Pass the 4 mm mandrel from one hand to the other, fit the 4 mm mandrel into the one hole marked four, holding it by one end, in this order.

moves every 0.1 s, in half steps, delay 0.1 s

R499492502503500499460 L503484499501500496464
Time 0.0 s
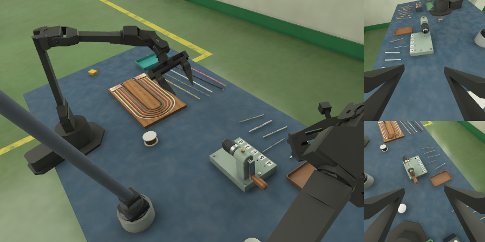C538 R547614366485574566598503518066 L480647470542573446411521459066

R505492508502496494460 L512478496503502492500
R514492516499492487462 L527468491507504485500
R527502532493482478500 L549460479514510478500
R541516548485470469500 L569458464522516474500
R548532562478460460500 L583456446528520468500
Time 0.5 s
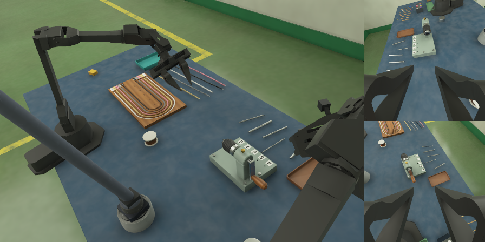C538 R550615368486577563597498524031 L484645469544573449411527463031

R552542574473452454500 L592452431532524466500
R550550585471446450500 L594448425531524463500
R546552592472442448500 L587446425528522464500
R537554598474440448500 L572450437522518469500
R529554602476438449500 L554458454516512475500
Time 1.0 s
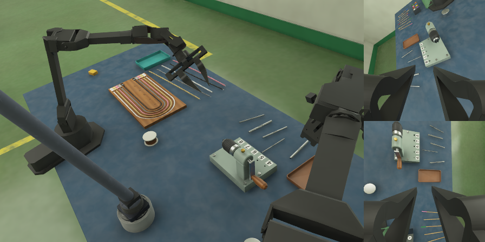C538 R559626383494591541577478560024 L500639455551574456415550484030

R517556606478438450500 L535466472509508482500
R509558608479436451500 L521472485
R497558608481436452500
R487558608483434453500 L511478498
R474558610484432454500 L508480498500500493500
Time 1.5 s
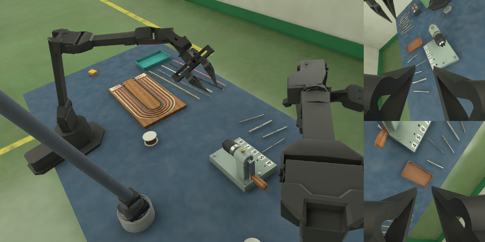C538 R561640403510596526534472590024 L505637450554572457418556491030

R464558610486430452500
R453558610487430454500
R444558609487430454500
R442562603488434459500
R445566596489440462500
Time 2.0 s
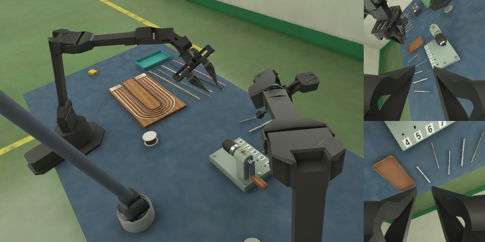C538 R552655424528593523479483596024 L506636451555572458418557491030

R460568579494452470500
R479566562498466477500
R495554544502480487500
R505538532
R507518522
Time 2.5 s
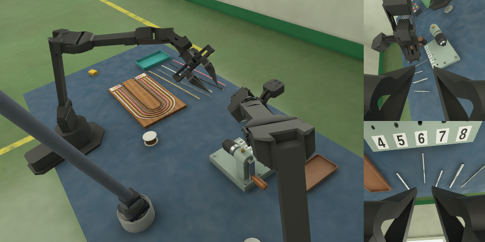C538 R545671436537589526451495587024 L506636451555572458418557491030

R506504516
R507496512
hold
hold
hold
R509504504503502499500
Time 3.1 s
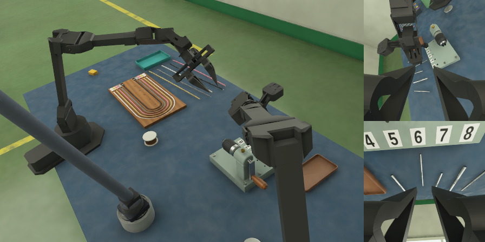C538 R546674437537589526450495587024 L506636451555572458418557491030

R516520501501504498500
R522540500
R523552501499504497500
R521556504501504498500
R517552506501504498500
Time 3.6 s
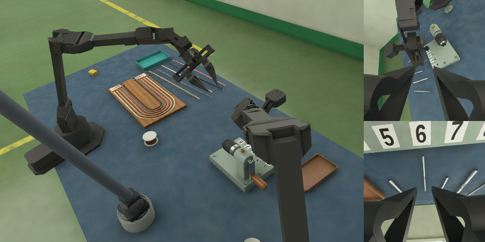C538 R548682437538589525452496588024 L506636451555572458418557491030

R515542507
R510530507
R508518505
R507510504
hold
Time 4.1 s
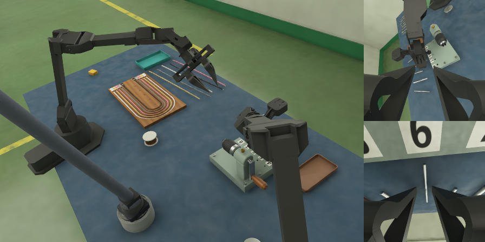C538 R550689437539589524453497588025 L506636451555572458418557491030

hold
R507508504502502501474
hold
hold
hold
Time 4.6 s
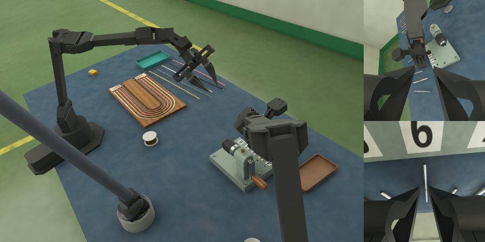C538 R550689438539589524453497588010 L506636450555572458418557491030

R505508503
hold
R504490505503502502500
R505456508507502500500
R502428508509500501500
R500408507508496503500
R496398502507488504500
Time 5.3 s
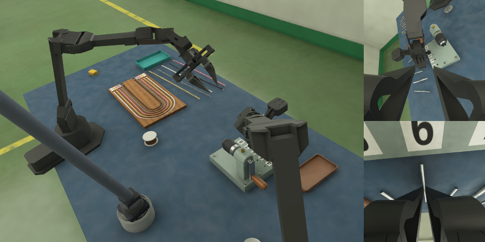C538 R550689437539589524453497588002 L506636450555572458418557491030

R490406493502476508500
R485418486500464512500 L505480496
R480426480498452513500 L506480494
R475430479500446514500 L514482490
R473428480506442513500 L527488484
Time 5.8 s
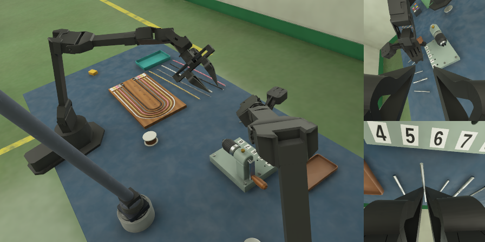C538 R548677434529592526436498577002 L506636450555572458418557491030

R471426481510442514500 L542498475499500497500
R470422483514442511500 L557506468
R472420484518444509500 L563512462
R472420484522444507500 L565518459
R472418484526444505500 L563518458499500497500
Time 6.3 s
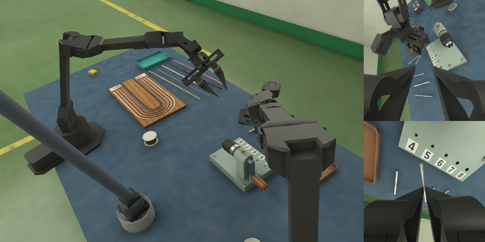C538 R542668430508594534409492542002 L514640446555572458418556491030

R475418484529444502500 L559518460
R477416485532448499500 L549512465
R478418486533454497500 L536504473
R483426489530462498500 L525494483
R488440492524474499500 L517486489
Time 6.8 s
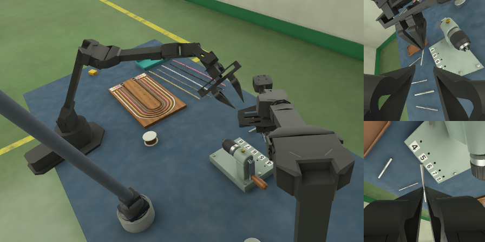C538 R536657426490588547401489500002 L524648439554573458417555490030

R493452496517484499500
hold
R498468499510498499500 L505478496
hold
hold
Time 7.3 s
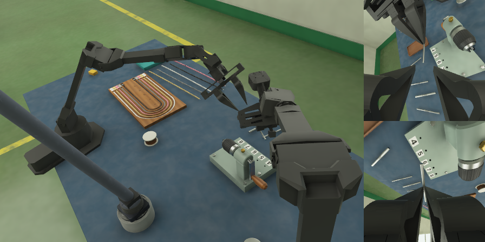C538 R535653424484584552402490486002 L526649438554573458417556490030

hold
L511482490497502493500
L517490485495502492500
L528502475493502493500
L535510468491500492500
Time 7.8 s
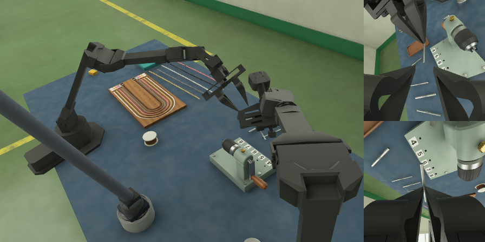C538 R534653424484584553402490486002 L527650438554572457418556490030

L535514465490500493500
L532510466
L526500474
L520492480
hold
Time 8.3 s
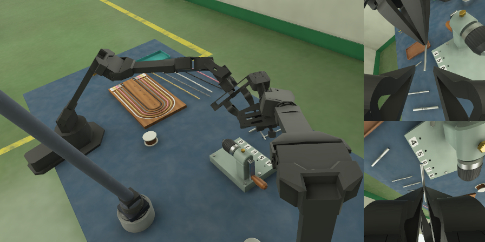C538 R534653424484584553402490486002 L532657433554571454418556488030

hold
hold
hold
L507474497497500493470
hold
hold
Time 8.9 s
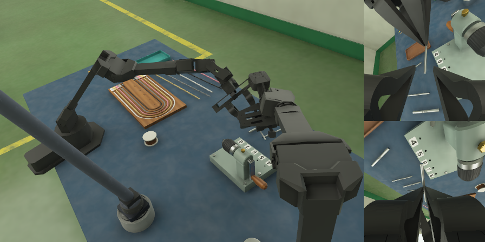C538 R534653424484584553402490486002 L533658432554570454418556488025

hold
R501474503
hold
hold
hold
R499474502507500500540
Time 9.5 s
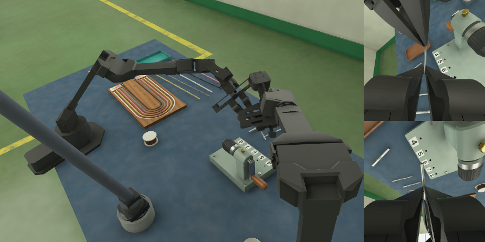C538 R535653424484584553401490486002 L533658432554570454418556488003

R499474502507500500540
R499474502507500500540
R499474502507500500540
R501474503507500500537
hold
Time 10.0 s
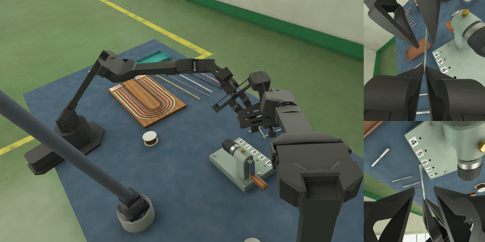C538 R535652424484583553402490486036 L533658432554570454418556488003

hold
hold
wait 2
R503472499
R504468493507500497500
R507460485 L506476499499500494500
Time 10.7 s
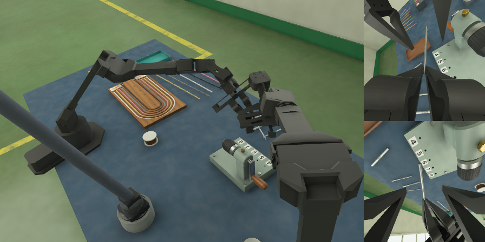C538 R534652424484583553402490486060 L533658432554570454418556488003

R512450474506498499500
R522452459507496500500 L507474500503504492500
R535464442510494499500 L507472504506508487500
R545490424511492498500 L510466507515518481500
R548518407514492497500 L513460509522528474500
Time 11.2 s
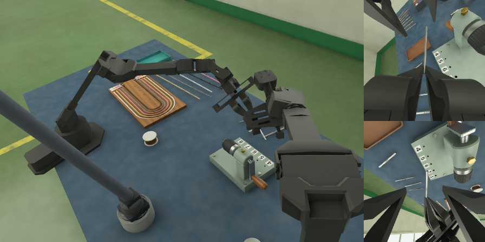C538 R538649417483583553402491482060 L533658432555570454419558492003

R539538399514494497500 L518452509529538466500
R524546397514498497500 L518452509534546462500
R508542407513500499500 L517452506536548459500
R496530428 L515452503537550457500
R496514455508502498500 L512454496538550456500
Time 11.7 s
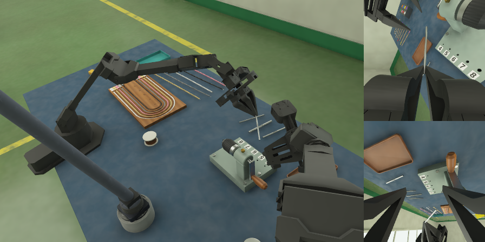C538 R544659397481580557403495475060 L536654433556569453437572530003

R497502479 L509456487538552456500
R500494493 L508460481538552456500
L505460477538550456500
L506462473538550456500
L505464467537550455500
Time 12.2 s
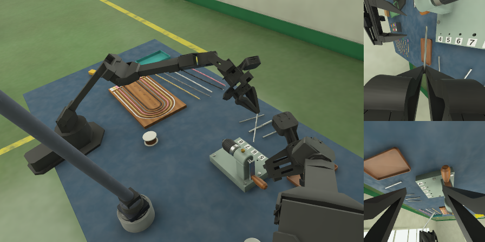C538 R543661393482580558403495476060 L537650431557567452477569568003

L505468463537550455500
L505474460538548453500
L504478457539548454500
L503482454539548454500
L504490450541548455500
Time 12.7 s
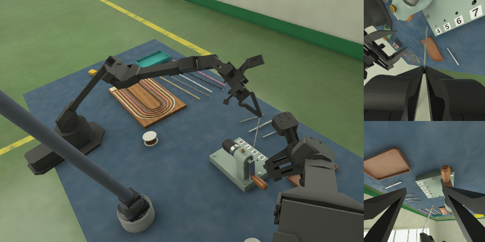C538 R543661393482580558403495476060 L537650425558564450523546586003

L504488446540548452500
L505488441540548452500
L504488438539546454500
L502492442534540458500
L500496452527532465500
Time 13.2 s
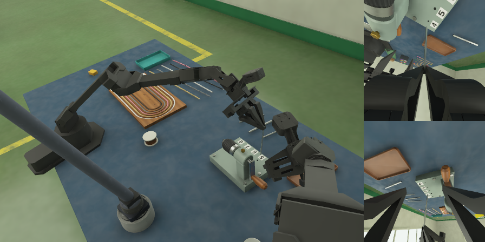C538 R543661393482580558403495476060 L538653414559563449561507579003

L501500465519522474500
L502510482510512488500
L503512492505506496500
L503506499
L504492501
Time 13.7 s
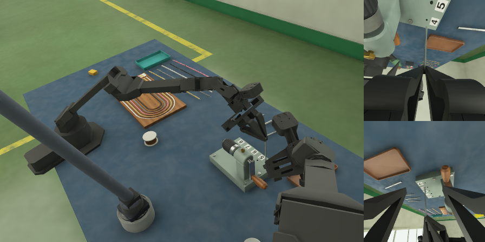C538 R543661393482580558403495476060 L537659408558563448571491570003

hold
hold
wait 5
L504480501
L504484501499500497500
L504486501
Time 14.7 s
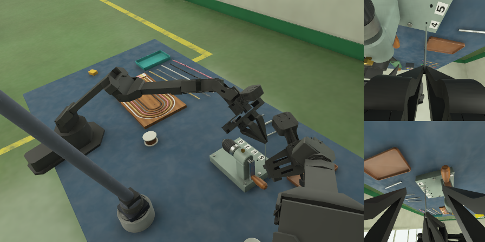C538 R543661392482580558403495476060 L537660408558563448572491569003

hold
hold
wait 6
L504486501498498496500
L504496501498498499500
L504498501
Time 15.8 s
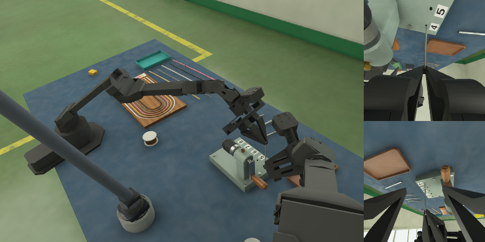C538 R543661392482580558403495476060 L537661408557564449572491569003

hold
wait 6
L503484499
L503480499
L503478499
hold
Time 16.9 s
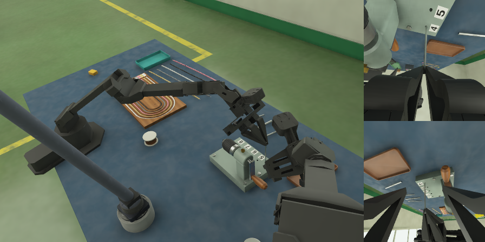C538 R543661392482580558403495476060 L538662409557564449571492569003

L503476499
hold
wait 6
L500478500499500497509
L499482502
L499488502501502498500
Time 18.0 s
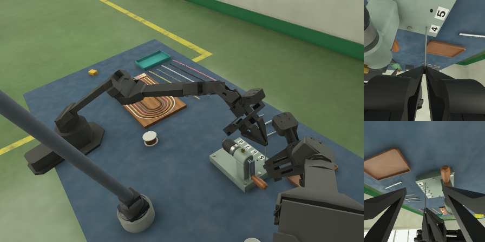C538 R543661392482580558403495476060 L538663408557565449572492569003

L499492502501502498509
L502492501
L502496501498500499500
L502502501
L502502501500500500500
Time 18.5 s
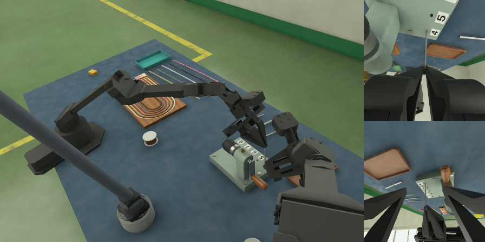C538 R543661392482580558403495476060 L537665409555566449572492568003

L503498499
L503492499498500499500
L503484499497498498509
hold
hold
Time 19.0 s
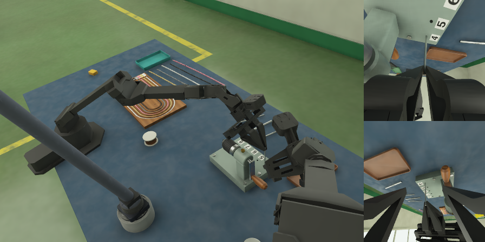C538 R543661392482580558403495476060 L537668409554567450573493568003

hold
hold
hold
L501478498499500497520
hold
hold
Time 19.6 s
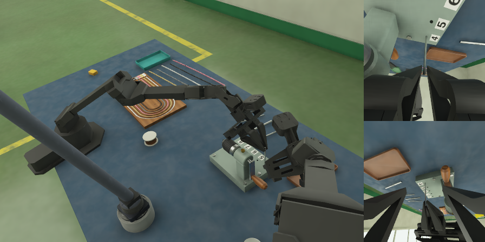C538 R543661392482580558403495476060 L537668409554567450572493569012

L504476498498500496500
hold
hold
L503456502497500493500
L501424510496498488500
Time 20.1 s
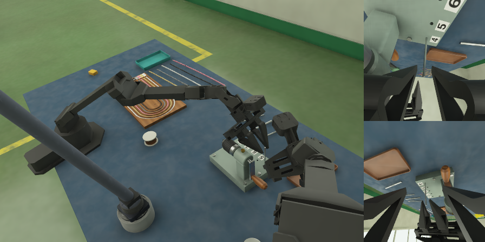C538 R543661392482580558403495476060 L537668409554568450572493569024

L494398520494498487500
L486372529
L479358536
L474360540
L472370536497498491500
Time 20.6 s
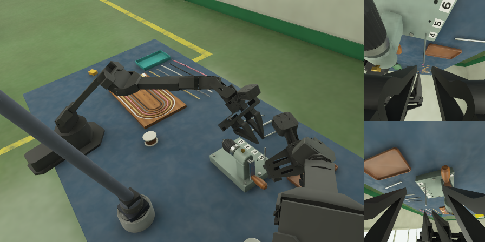C538 R543661392482580558403495476060 L534660413555567450572493569024

L476384530
L481402519
R502486504
L492436505
hold
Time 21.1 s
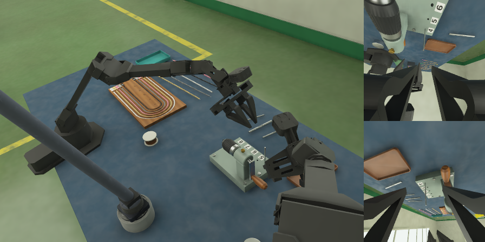C538 R543661392482580558403495476060 L530650417555566450572492569024

hold
hold
hold
hold
hold
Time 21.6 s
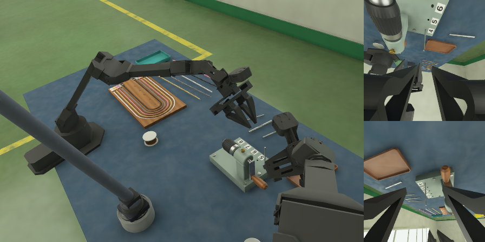C538 R543661392482580558403495476060 L530650418555567450572493569024

hold
hold
hold
hold
hold
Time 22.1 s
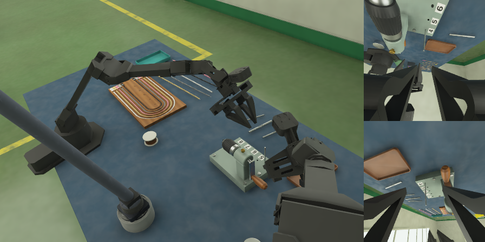C538 R543661392482580558403495476060 L530650418555567450572493569024

done
